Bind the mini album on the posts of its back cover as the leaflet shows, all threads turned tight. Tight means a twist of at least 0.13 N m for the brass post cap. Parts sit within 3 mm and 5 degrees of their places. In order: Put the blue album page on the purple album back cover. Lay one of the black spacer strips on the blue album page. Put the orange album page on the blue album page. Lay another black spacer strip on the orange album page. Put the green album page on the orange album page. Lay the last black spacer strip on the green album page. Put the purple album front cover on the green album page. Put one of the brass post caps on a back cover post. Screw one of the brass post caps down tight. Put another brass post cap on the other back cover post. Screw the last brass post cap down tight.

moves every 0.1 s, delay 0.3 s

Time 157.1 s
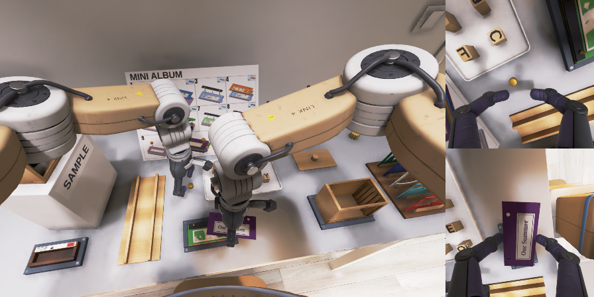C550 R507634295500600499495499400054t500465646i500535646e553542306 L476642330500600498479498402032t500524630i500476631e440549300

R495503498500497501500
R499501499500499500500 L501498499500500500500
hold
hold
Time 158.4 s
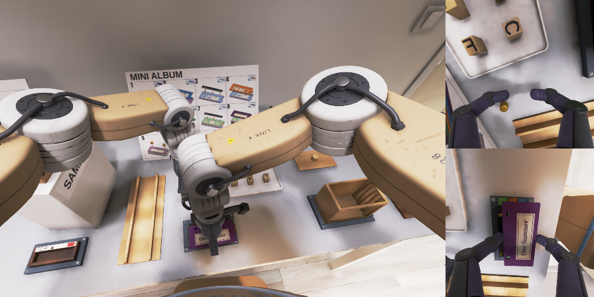C550 R497640293500600500516500401054t500465646i500535646e542546302 L475646336500600500485500401032t500524630i500476631e444552299

L493497506
L497498502
hold
L499499497
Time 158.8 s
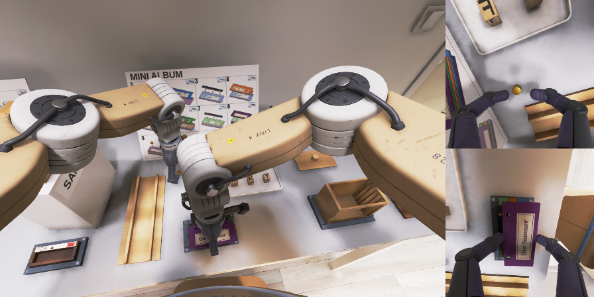C550 R497640293500600500516500401054t500465646i500535646e542545302 L467646344500600499485499401032t500524630i500476631e447552298

hold
hold
hold
hold
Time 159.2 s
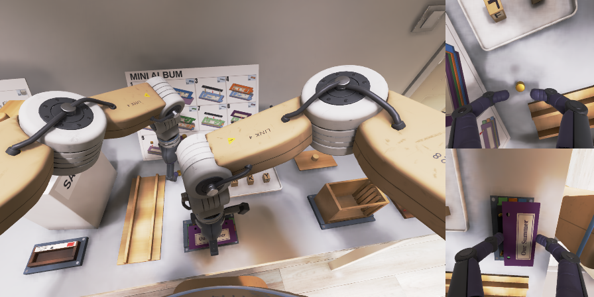C550 R497640293500600500516500401054t500465646i500535646e542545302 L466645345500600500485500401032t500524630i500476631e449553298

hold
L499497495
hold
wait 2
L500498496500507500500
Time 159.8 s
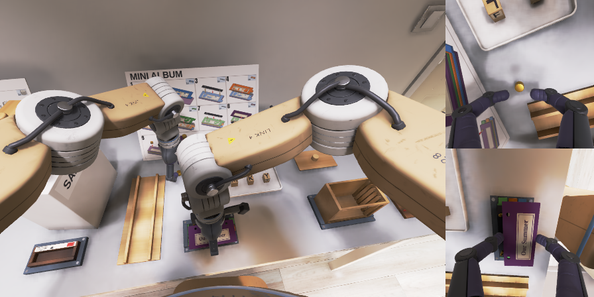C550 R497640293500600500516500401054t500465646i500535646e542545302 L466645345500600500485500401032t500524630i500476631e448553298

L500498496500515500500
L499498497500518500500
L499498497500518500500
L499498497500516500500
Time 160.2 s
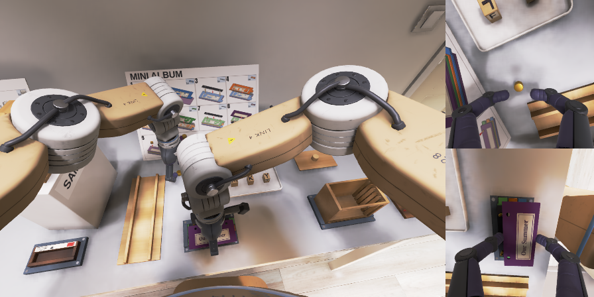C550 R497640293500600500516500401054t500465646i500535646e542545302 L466645344500600500478500402032t500524630i500476631e447552299

L499498496500514500500
L499498497500510500500
L499498497500506500500
L500498498500503500500
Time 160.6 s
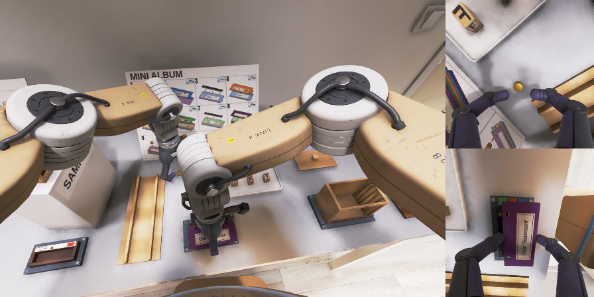C550 R497640293500600500516500401054t500465646i500535646e542545302 L466645344500600500455500411032t500524630i500476631e446551299

hold
hold
hold
L500505497
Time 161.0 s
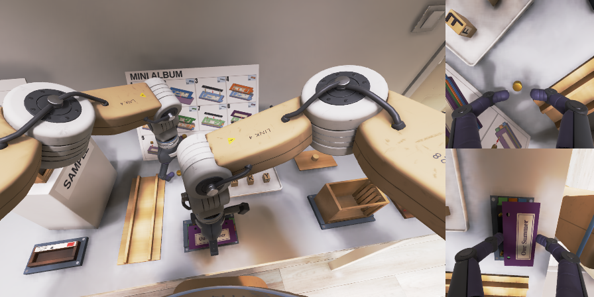C550 R497640293500600500516500401054t500465646i500535646e542545302 L465645344500600500448500415032t500524630i500476631e445550299

L500511497
L500512497
L501508498501500500500
L501505497
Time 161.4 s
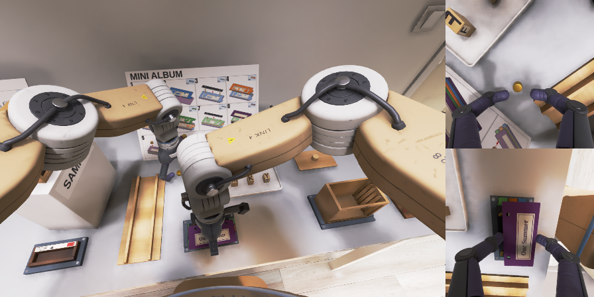C550 R497640293500600500516500401054t500465646i500535646e542545302 L465647344500600499448499415032t500524630i500476631e446551299

L500502497
hold
hold
hold
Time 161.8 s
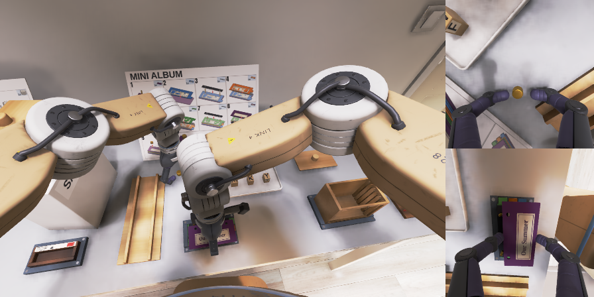C550 R497640293500600500516500401054t500465646i500535646e542545302 L466651344500600500448500415032t500524630i500476631e448555298

L500499497
hold
L500500497
hold
L500500497
L500500497
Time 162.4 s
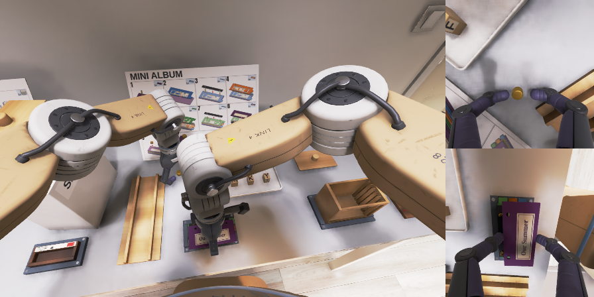C550 R497640293500600500516500401054t500465646i500535646e542545302 L466652344500600500448500415032t500524630i500476631e449556297

L500500497
L500498497
hold
hold
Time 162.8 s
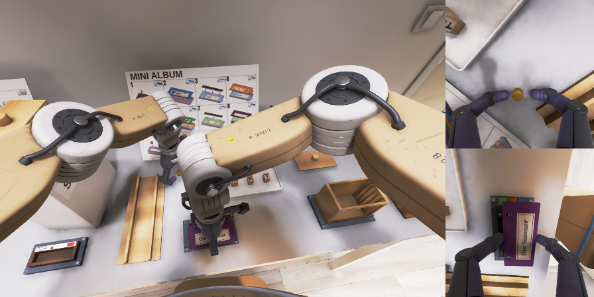C550 R497640293500600500516500401054t500465646i500535646e542545302 L466652344500600500448500415032t500524630i500476630e450556297

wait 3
L499498497
L499497497t500496500i500505500
hold
Lt500496500i500505500
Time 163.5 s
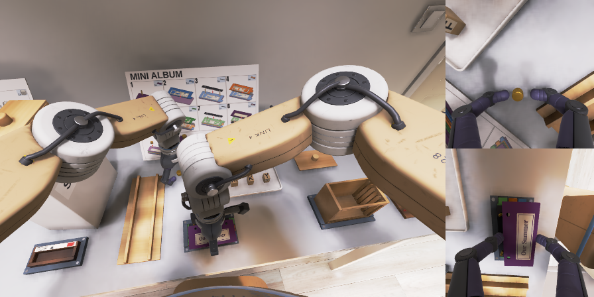C550 R497640293500600500516500401054t500465646i500535646e542545302 L466652344500600500448500415032t500524630i500476630e450556297

Lt500497500i500505500
Li500505500
Lt500497500i500505500
Lt500497500i500505500
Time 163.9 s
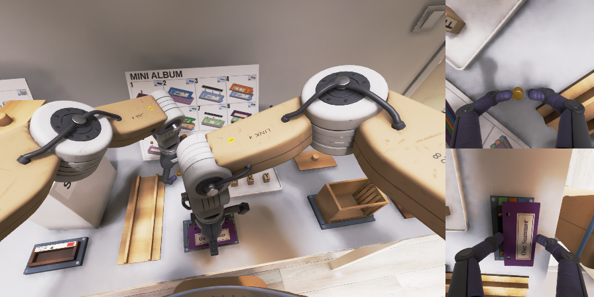C550 R497640293500600500516500401054t500465646i500535646e542545302 L465652344500600500448500415023t500520630i500481630e449556297

Lt500496500i500505500
Lt500501499i500501499
Lt500499498i500503497
Lt500497497i500506496
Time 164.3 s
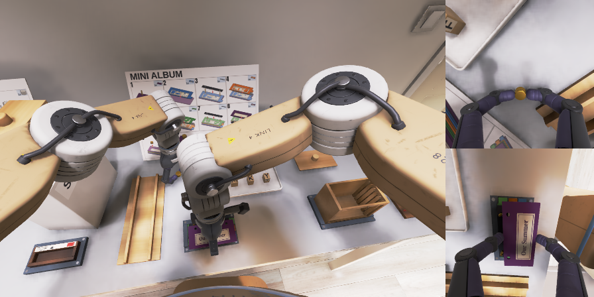C550 R497640293500600500516500401054t500465646i500535646e542545302 L465652344500600500448500415015t500517630i500486631e449556297

Lt500495497i500507496
Lt500496498
Lt500495499i500507498
hold
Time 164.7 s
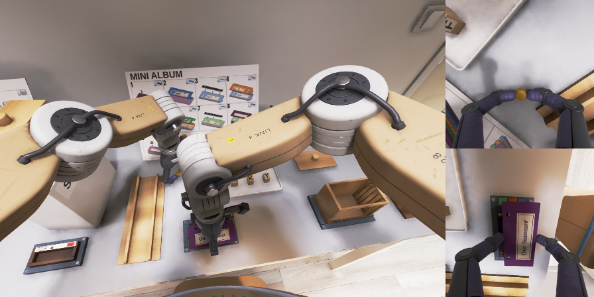C550 R497640293500600500516500401054t500465646i500535646e542545302 L465652344500600500448500415013t500517629i500487629e449556297

hold
hold
R499500503
R497500506e500506499
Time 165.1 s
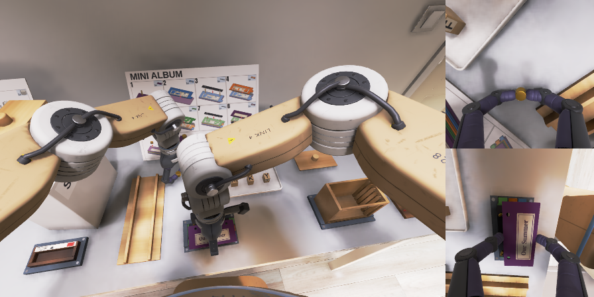C550 R497640293500600500516500401054t500465646i500535646e542545302 L465652344500600500448500415012t500516630i500488630e449556297

R497501507e501508499
R497501506500501501500e502507500
R498500504
R499499502
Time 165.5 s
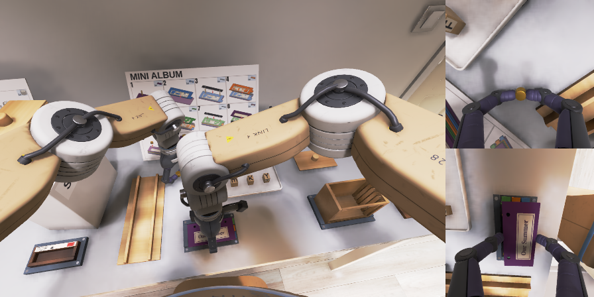C550 R496641295500600500516500401054t500465646i500535646e542547302 L465652344500600500448500415012t500516630i500487630e449556297

hold
R501499499 L500498497
hold
hold
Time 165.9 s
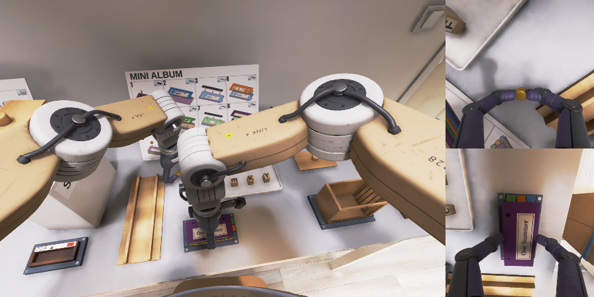C550 R495641296499600499516500401054t500465646i500535646e542548301 L465652344500600500448500415012t500516630i500487630e449556297

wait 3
R501499499
R501501499
R501502499 Li500508496
R500501499
R500500499
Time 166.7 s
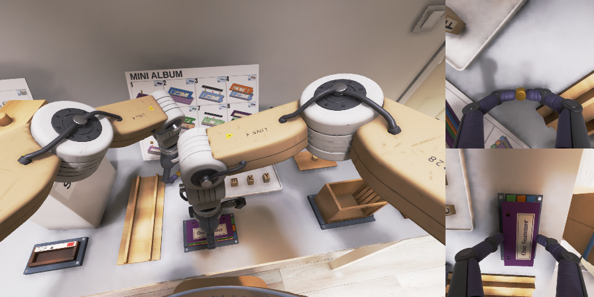C550 R495641296499600500516500401054t500465646i500535646e542548301 L466652344500600500448500415012t500516630i500487630e449556297

R500500499e502504500
R501501499e503506500
R501502499
R501502499
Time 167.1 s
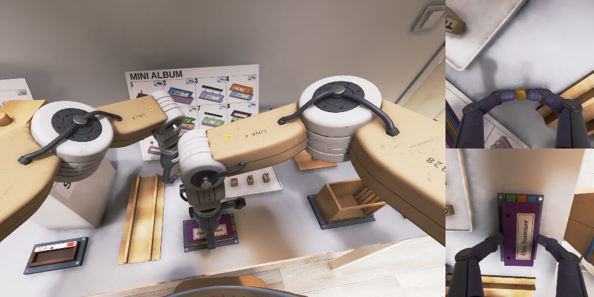C550 R495642297499600500516500401054t500465646i500535646e542549301 L466652344500600500448500415012t500516630i500488630e449556297

R500502498
R500502498
R501502499
R501502499e501508499
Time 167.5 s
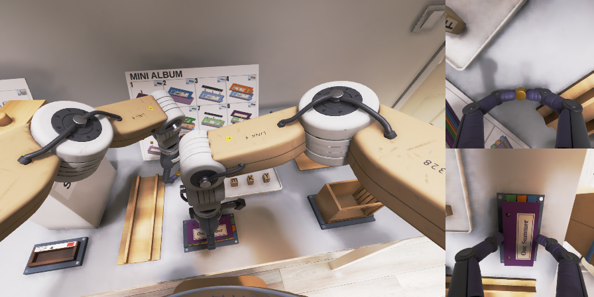C550 R495643297499600500516500401054t500465646i500535646e542550301 L466652344500600500448500415012t500516630i500488630e449556297

Re501507499
R501497499e500497501
R501497499e499493501
hold
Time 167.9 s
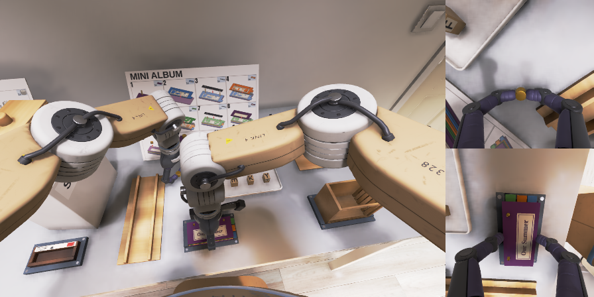C550 R495645297499600500516500401054t500465646i500535646e543552301 L466652344500600500448500415012t500516630i500488630e449556297

hold
hold
hold
Rt500502500i500496499
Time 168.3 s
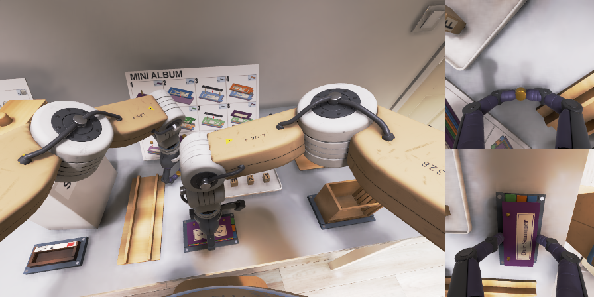C550 R495644297499600500516500401054t500465646i500535646e542551301 L466652344500600500448500415012t500516630i500488630e449556297

Rt500501500i500499500
Rt500498500i500502500
Rt500496500i500504500
hold
hold
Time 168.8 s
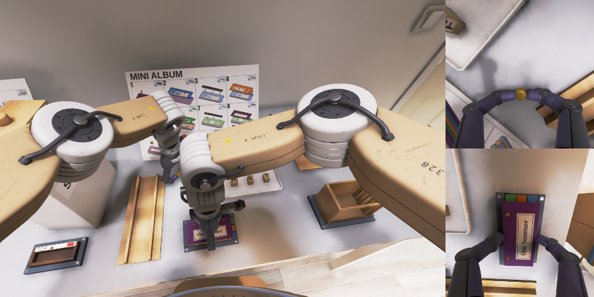C550 R495645297499600500516500401055t500464646i500536646e542551301 L466652344500600500448500415012t500516630i500488630e449556297

hold
hold
R501491499 L500491497
R503479500 L500479497
R506475502499500504500t500512500i500488500 L500469496
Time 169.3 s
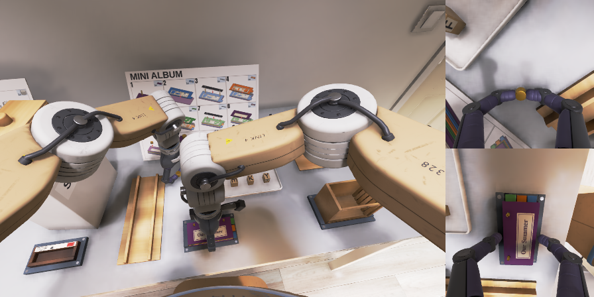C550 R495644297499600500516500401062t500460646i500539646e542551301 L466652344500600500448500415012t500516630i500488630e449556297

R509482503498500511500 L500465496
R513490505498500516500t500512500i500488500 L503470487
R516495506497500519500t500502500i500497500 L509479472499499500500
R517497507497500519500t500505499i500493499 L514488458
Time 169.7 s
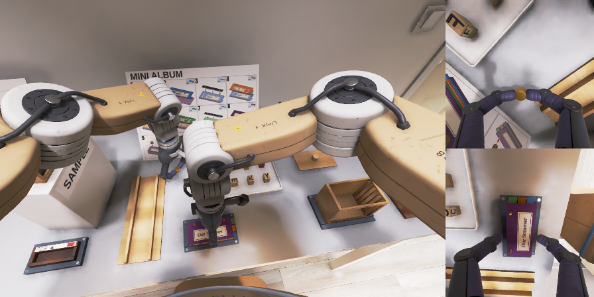C550 R496637297495600499516500401052t500466646i500535647e546548303 L466644344500600501448501415012t500516630i500488630e445550299

R517498506497500520500t500501500i500498500 L517494450500499500500e481495501
R515499505497500520500t500505499i500494499 L518497447499498500500e489501500
R514501505496500520500t500501500i500499500 L518499446499498500500e496505500
R512503505497500517500t500504500i500494499 L518502447e503504500
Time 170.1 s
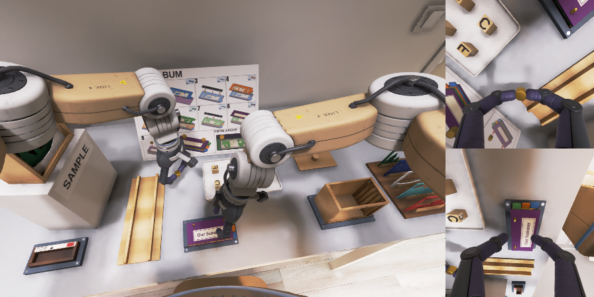C550 R501636300470595495516500401035t500474646i500526646e569550308 L470636333500600501449501414012t500516630i500488630e434543301

R509506505498500513500t500500501i500499500 L517505449499499500500e509502500
R506510503499500508500t500499501i500501501 L514509456e513505500
R501512501 L509513471499499500500
R498510499t500499500 L504512484
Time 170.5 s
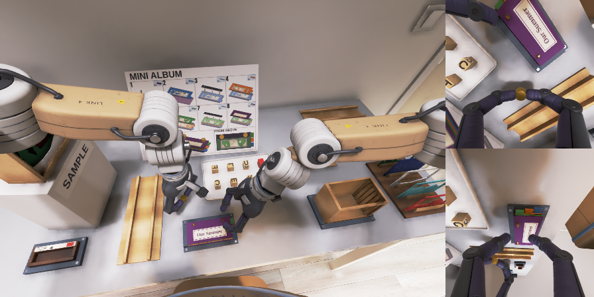C550 R506636302447585491516500401028t500477645i500522646e592557304 L477636311500600501450501413012t500516630i500488630e430544301

R497506499 L501508491
R498503499 L500503495499500499500
hold
R500499498
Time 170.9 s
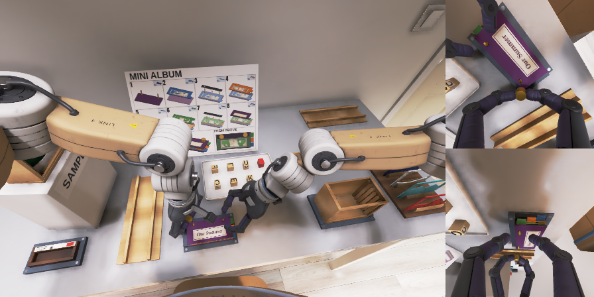C550 R506641303443582491516500401031t500476646i500523647e596562302 L481641301500600501452500412012t500516630i500488630e434547301

L500499499
hold
hold
hold
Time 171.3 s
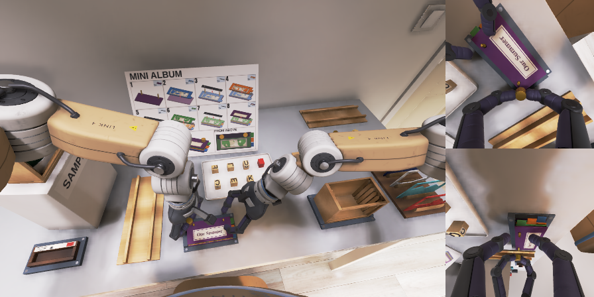C550 R506641303443582491516500401031t500476646i500523647e596563301 L481642300500600500452500413012t500516630i500488630e434548301

hold
hold
R499499499 L499499501
R498499499
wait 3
R500499499
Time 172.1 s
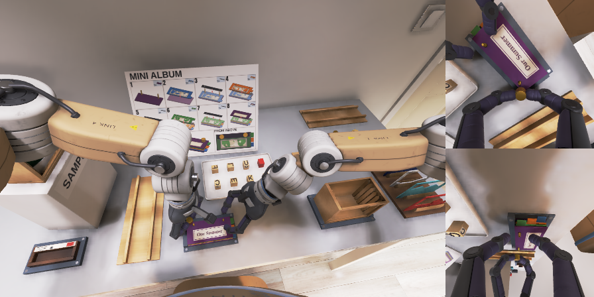C550 R506641303443582491516500401031t500476646i500523647e596563301 L481642301500600500452500412012t500516630i500488630e434548301

R500502499
R500504499
R499505499
R500506499i500501500
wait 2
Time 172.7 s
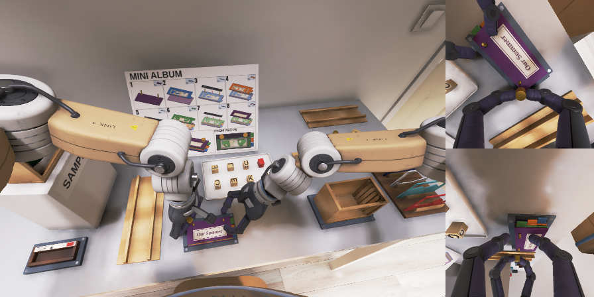C550 R506642303443582491516500401031t500476646i500523646e596563301 L481642301500600500452500413012t500516630i500488630e434548301

Ri500503502
hold
Ri500503503
hold
Ri500503503 L500499499
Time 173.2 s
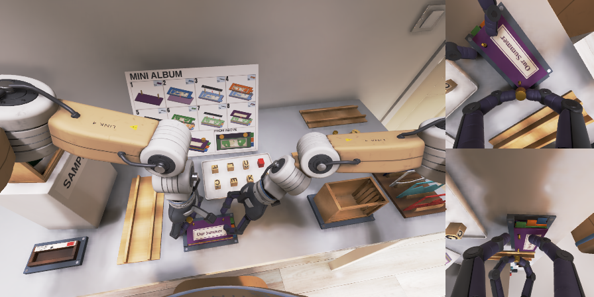C550 R506643304443581490516499401031t500476646i500523645e596564301 L481642301500600500452500412012t500516630i500488630e434548301

L502500498
Ri500504503 L504501497
L504502497
Ri500504503 L504502498
Ri500505503 L502502498
L501502498
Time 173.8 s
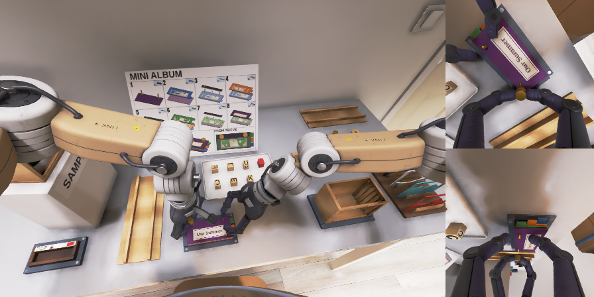C550 R506643304443581490516499401031t500476646i500523646e596564301 L482643301500600500452500413012t500516630i500488630e435548301

Ri500505503 L500502499
R500504499
L499501499
Ri500505503
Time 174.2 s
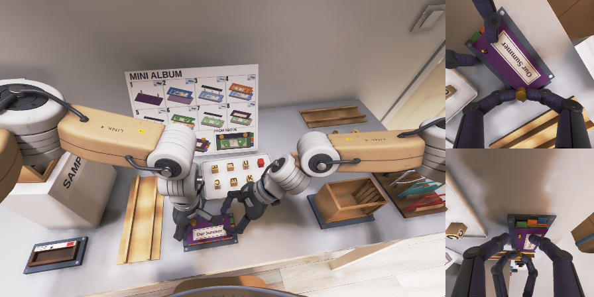C550 R506643304443581490516499401031t500476646i500523646e596564302 L483644301500600500452500412012t500516630i500488630e436549301

Ri500505503 L499501499
L499501499
Ri500506503 L499502499
L499502499
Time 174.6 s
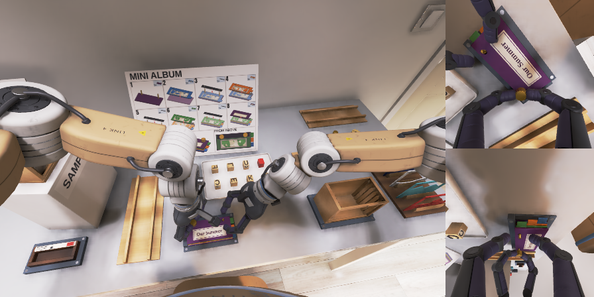C550 R506643304443581490516499401031t500476646i500523647e595564301 L483645301500600500452500412012t500516630i500488630e436550300

L499501499
L499499499
Ri500506502
hold
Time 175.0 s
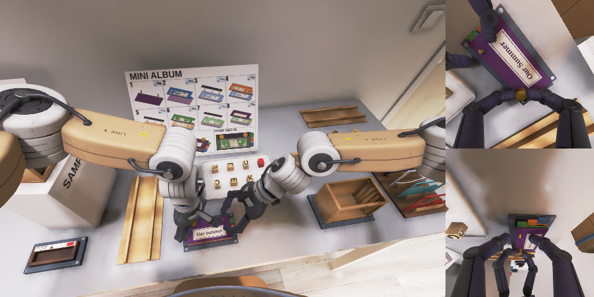C550 R506642304443581490516499401031t500476646i500523647e596563302 L483646300500600500452500413012t500516630i500488630e437551300

hold
Ri500506502
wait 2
Ri500506502 L500499499500514500500t500494497i500509495
L500499499501536500500i500510495
L500499499501552500500t500492496i500511494
L500499499500557501500e509487501
L500499498500557501500
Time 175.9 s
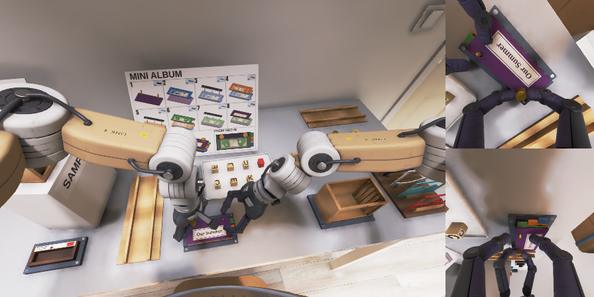C550 R506643304443581490516499401032t500476646i500524647e596563301 L483646300500600500440500420012t500516630i500488630e437551300

L500499498500557500500
L500499498499557500500e507485500
L500499499500558500500
Ri500506502 L500499499500556500500
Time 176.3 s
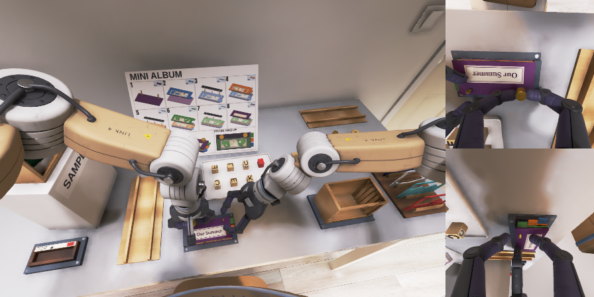C550 R506643304443581490516499401032t500476646i500524646e595564301 L483646300500600501401500487011t500516630i500488630e440546301

L499499499500557500500e502496500
L499499499500557500500e498501500
L499499499500557500500e500500500
L499499499500558500500e499501500
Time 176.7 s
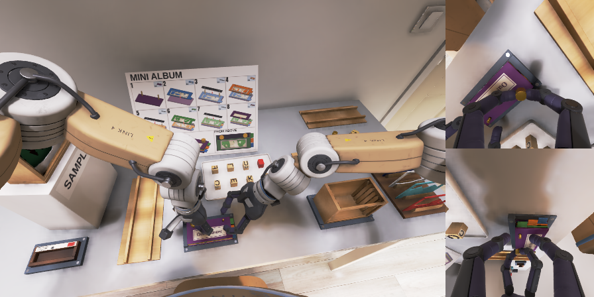C550 R506643304443581490516499401032t500476646i500524646e595564301 L484647300500600500423500564011t500516630i500488630e443541301

L499499499500558500500e499501500
Ri500506503 L499499499500557500500e500501500
L499499499501557500500e501500500
L499499499501558500500e502499500
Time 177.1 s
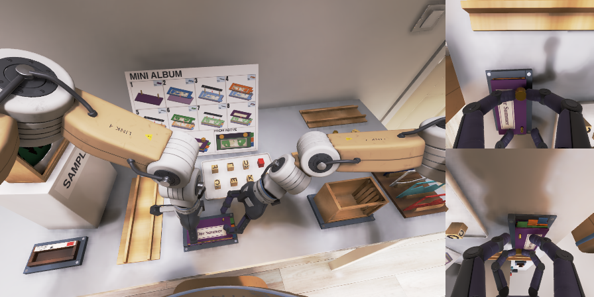C550 R506642304443581490516499401032t500476646i500524646e595563302 L483646300500600500494500600011t500516630i500488630e443540301

L499499499500557500500e500501500
R500505498 L499499500500556500500e499501500
L499499500500558500500e498502500
L499499500500557500500
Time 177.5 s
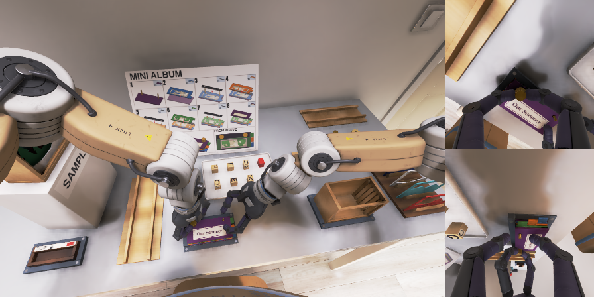C550 R506642304443581490516499401032t500476646i500524647e596564302 L483646300500600500569500573011t500516630i500488630e443540301

L499499500500556500500e499501500
L500499500500557500500e499503500
L500499500500558500500
L500499500500558500500e500501500
